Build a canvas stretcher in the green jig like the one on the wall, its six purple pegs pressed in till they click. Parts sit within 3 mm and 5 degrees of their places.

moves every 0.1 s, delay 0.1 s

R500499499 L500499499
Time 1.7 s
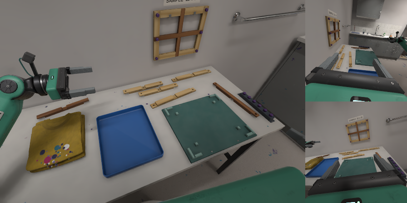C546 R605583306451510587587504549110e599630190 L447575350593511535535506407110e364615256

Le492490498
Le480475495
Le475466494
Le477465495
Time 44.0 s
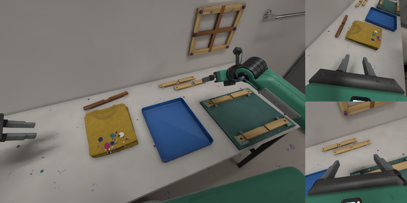C546 R579608392484570570598500522110e645596285 L394609318561568541556500417043e340561205

hold
hold
R500499499
hold
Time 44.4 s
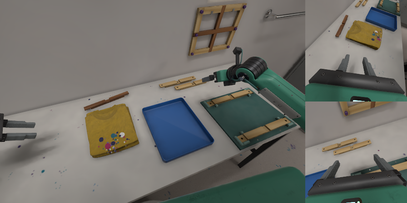C546 R579608392484570570598500522110e644596285 L393609318561568542556500417043e338561205

hold
hold
R493503506500505500460
R485506512500511500460
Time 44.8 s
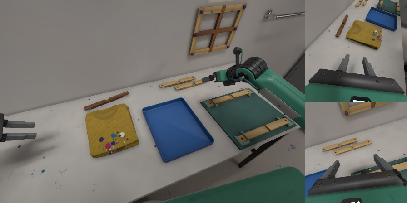C546 R579608392484570570598500522110e644596285 L394609318561568541556500417043e339561205

R481506515501515500460
R483505514501517500468
R484505512501518500500
R485505512501518500500
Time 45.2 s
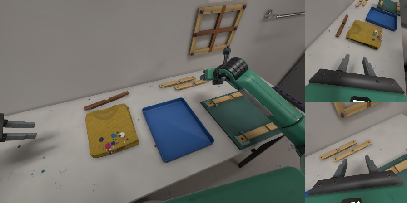C546 R572611399499569572600500501047e632607296 L394609318561568541556500417043e339561205

R484506512501518500500
R484506512501518500500e468507527
R483505512501517500500e477491529
R484505512501517500500e484477532
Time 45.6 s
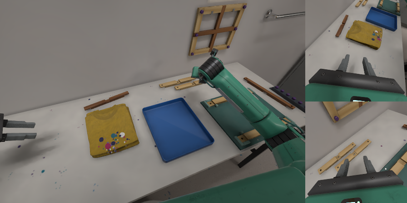C546 R565614404518569570597501474046e617613307 L394609318561568541556500417043e339560205

R485506511501518499500e484472533
R485506511500518499500e479474532
R484505511500517500500e474479529
R484505510500517500500e470484526
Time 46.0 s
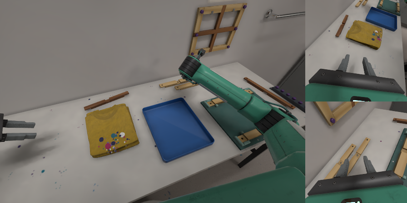C546 R558617410538567564586500449046e609603321 L394609318561568542556500417043e339560205

R484506510501517500500e465488524
R483506510501517500500e462491522
R483506510500517500500e460490521
R483506510500517500500e459488519
